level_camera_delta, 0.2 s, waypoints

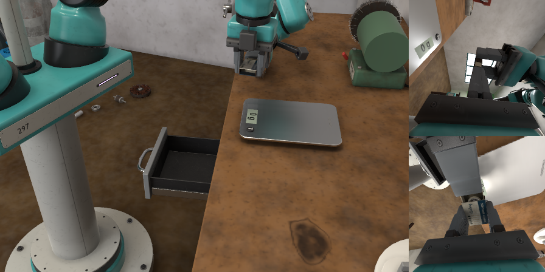R 97 424 857, 0 100 0, 95 0 -31, 37. L 111 430 911, -31 1 -95, -1 -100 -1, 0. Camera 1365, 0 58 82, 100 0 0

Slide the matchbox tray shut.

R500500500500500500495 L498500494500500500501
